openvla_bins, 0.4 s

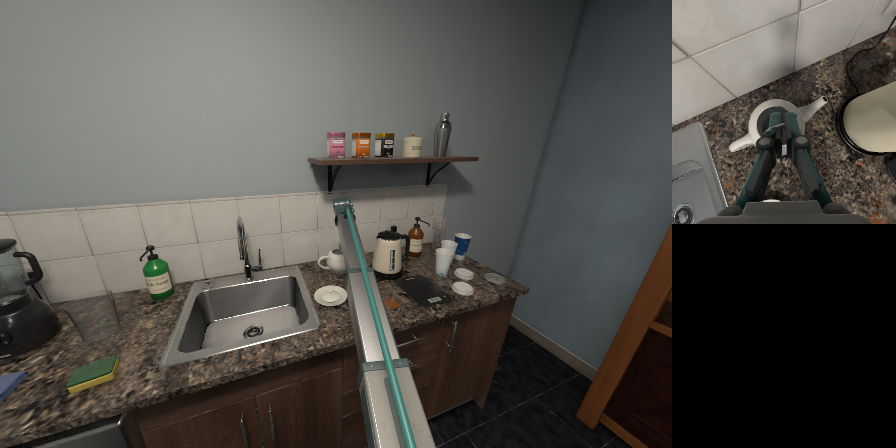R 37 31 1176, 6 48 88, 100 2 -8, 3. Base. Camera 659, 0 -95 -32

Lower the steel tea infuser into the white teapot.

120 126 139 127 127 127 0 128 128 128
